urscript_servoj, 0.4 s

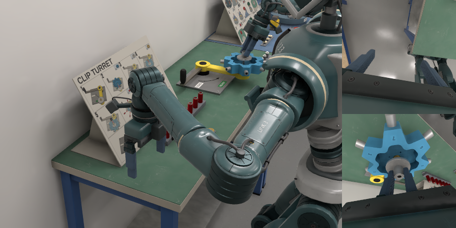R joints 77 91 -79 99 -73 70 134, 421 -452 140, 27 32 -91, -77 64 0, 23. L joints 111 98 -99 125 -86 100 -152, 301 418 181, 1 0 -100, 0 -100 0, 110. Torso joints 416. Base. Camera -195 1113 798, 46 -74 -50, -85 -53 1
servoj([1.3440, 1.5883, -1.3847, 1.7250, -1.2714, 1.2161, 2.3462]) # right
rq_move(203) # right
servoj([1.9358, 1.7059, -1.7327, 2.1840, -1.4965, 1.7536, -2.6518]) # left
rq_move(0) # left
set_torso([0.416])
set_base([0.000, 0.000, 0.0000])

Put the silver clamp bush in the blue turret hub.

servoj([1.2909, 1.5785, -1.4213, 1.7133, -1.2764, 1.1374, 2.3178]) # right
rq_move(255) # right
set_base([0.000, 0.000, 0.0001])
